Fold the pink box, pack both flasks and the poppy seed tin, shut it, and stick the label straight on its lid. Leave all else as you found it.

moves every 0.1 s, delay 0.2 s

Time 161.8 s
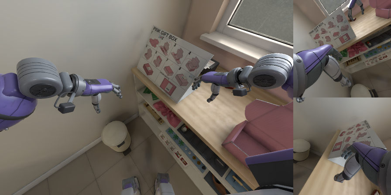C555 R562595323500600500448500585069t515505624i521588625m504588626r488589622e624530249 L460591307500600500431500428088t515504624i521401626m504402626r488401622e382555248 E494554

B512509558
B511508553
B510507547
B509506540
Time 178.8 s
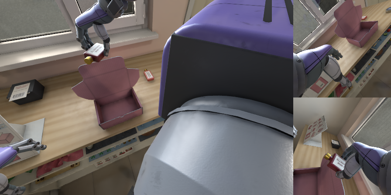C555 R455550334482598502403482517045t514516624i521575626m504575625r487575622e563496331 L416591251500600500509500400088t515504624i521401626m504402626r488401622e408555155 E445554

B496497489
hold
hold
hold
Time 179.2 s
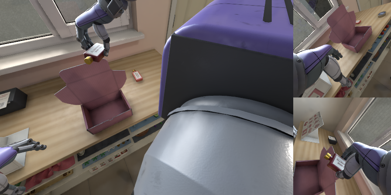C555 R455550334483598502403482517045t514516624i521575626m504575625r487575622e560496332 L416591251500600500509500400088t515504624i521401626m504402626r488401622e408555154 E445554

hold
hold
E508500
E532500
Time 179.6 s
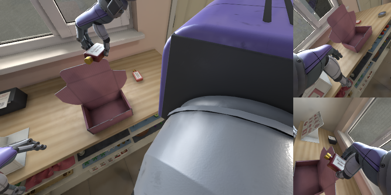C555 R455550334483598503403483517045t514516624i521575626m504575625r487575622e561496332 L416591251500600500509500400088t515504624i521401626m504402626r488401622e409555154 E445554

E565500
E595500
E611500
E608500
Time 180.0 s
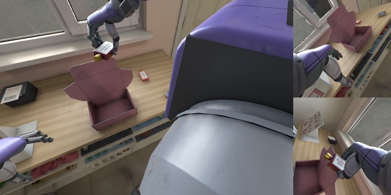C555 R472550340483598505407483532045t514516624i521575626m504575625r487575622e576496320 L420591264500600500493500400088t515504624i521401626m504402626r488401622e398555169 E454554

E585500
E551500
hold
hold
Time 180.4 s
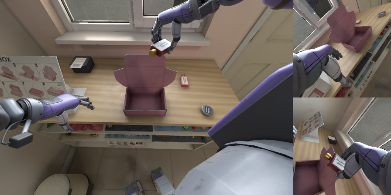C555 R521550341487598512429483568045t514516624i521575626m504575625r487575622e607496280 L442591294500600500452500412088t515504624i521401626m504402626r488401622e382555218 E479554

hold
hold
hold
hold
R503516487500494498500
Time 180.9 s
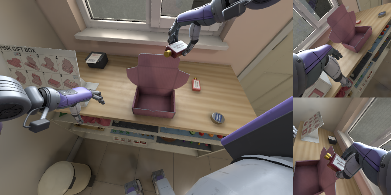C555 R527550340488598512433483572045t514516624i521575626m504575625r487575622e610496274 L445591297500600500448500415088t515504624i521401626m504402626r488401622e381555224 E482554

R506532473500488496500
R507539467500486496500e516533491
R505539469501485496500e511522491
R502542473501484495500e506517497
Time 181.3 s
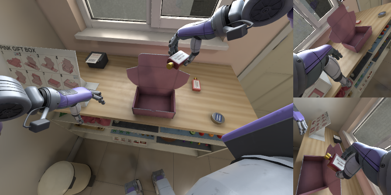C555 R529562331490599511423485562045t514516624i521575626m504575625r487575622e615506272 L445591297500600500448500415088t515504624i521401626m504402626r488401622e381555223 E482554

R499542480500485495500e503519505
R497535491499488496500
R495526499500491497500
R495522503500492497500e501576507
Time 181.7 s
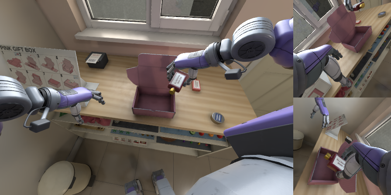C555 R529579322494599510410490543045t514516624i521575626m504575625r487575622e617516273 L445591297500600500448500415088t515504624i521401626m504402626r488401622e381555224 E482554

R496521504500493498500e496582502
R492526508500491497500
R487535514500489496500
R481540518501486496500
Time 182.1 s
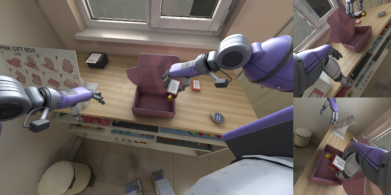C555 R526590324497599510405494532045t514516624i521575626m504575625r487575622e614547276 L445591297500600500448500415088t515504624i521401626m504402626r488401622e381555224 E482554

R480543519501485495500
R485532514500489496500
R493514506
R500502501501499500500
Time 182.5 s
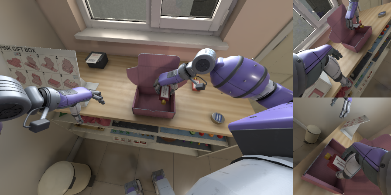C555 R519606331501600510401500513045t514516624i521575626m504575625r487575622e602566283 L445591297500600500448500415088t515504624i521401626m504402626r488401622e381555223 E482554

Rt502527494m501492498r501495499
hold
hold
R500510500
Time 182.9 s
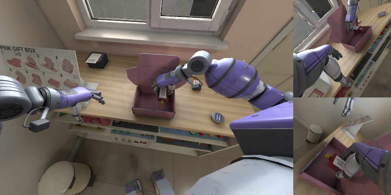C555 R519607332501599511401500512045t515516624i521575626m504575625r488575622e601567283 L445591297500600500448500415088t515504624i521401626m504402626r488401622e381555224 E482554

R499527499
R499538499
R499540500
R499534500
